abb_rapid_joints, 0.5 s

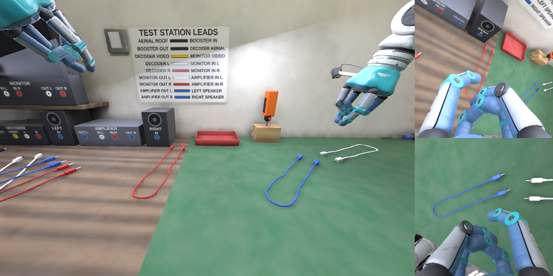R joints 70 73 -61 87 -76 77 -36, 530 -353 978, 13 29 -95, -42 -85 -32, 0, tips 0 15 99, 15 0 123, 0 -15 78, -15 0 123. L joints 75 81 -50 130 -104 70 51, 472 244 1099, 62 -22 -75, 70 -26 66, 0, tips 0 -15 98, 15 0 123, 0 15 77, -15 0 123. Torso joints 426. Base. Head 0 20. Camera 170 0 1059, 94 0 -35, 0 -100 0
T_ROB_R: MoveAbsJ [70.0,73.4,-61.3,87.0,-76.0,76.7,-36.1], vmax, fine, tool0;
T_ROB_R: g_MoveTo 0.0;
T_ROB_R: Set_thumb [0.0,14.7,99.4];
T_ROB_R: Set_index [15.2,0.0,123.2];
T_ROB_R: Set_middle [0.0,-14.7,77.6];
T_ROB_R: Set_ring [-15.2,0.0,123.2];
T_ROB_L: MoveAbsJ [75.0,81.4,-50.2,129.5,-103.7,70.0,50.7], vmax, fine, tool0;
T_ROB_L: g_MoveTo 0.0;
T_ROB_L: Set_thumb [0.0,-14.5,98.3];
T_ROB_L: Set_index [14.8,0.0,123.3];
T_ROB_L: Set_middle [0.0,15.0,77.3];
T_ROB_L: Set_ring [-14.8,0.0,123.3];
Set_torso [426.0];
Set_base [0.0,0.0,0.0];
Set_head [0.1,20.1];

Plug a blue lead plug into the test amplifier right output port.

T_ROB_R: MoveAbsJ [72.8,59.7,-69.1,62.4,-88.0,85.4,-80.8], vmax, fine, tool0;
T_ROB_R: Set_thumb [0.0,23.7,85.3];
T_ROB_R: Set_index [14.9,0.0,122.9];
T_ROB_R: Set_middle [0.0,-17.4,79.7];
T_ROB_R: Set_ring [-14.9,0.0,122.9];
T_ROB_L: Set_thumb [0.0,-23.2,85.0];
T_ROB_L: Set_index [15.3,0.0,122.7];
T_ROB_L: Set_middle [0.0,17.3,79.3];
T_ROB_L: Set_ring [-15.3,0.0,122.7];
